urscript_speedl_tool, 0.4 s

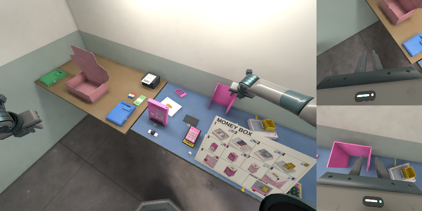R 505 683 638, 27 84 47, 87 0 -49, 44. L -549 565 329, -30 87 40, 80 0 60, 20. Base. Camera 856, 0 78 63, 100 0 0

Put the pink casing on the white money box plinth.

speedl(in_tool([0.001, 0.000, 0.014, 0.00, 0.00, 0.00]), a=5) # right
rq_move(168) # right
speedl(in_tool([0.000, 0.000, 0.000, 0.00, 0.00, 0.00]), a=5) # left
rq_move(216) # left
set_base([0.000, 0.000, 0.000])
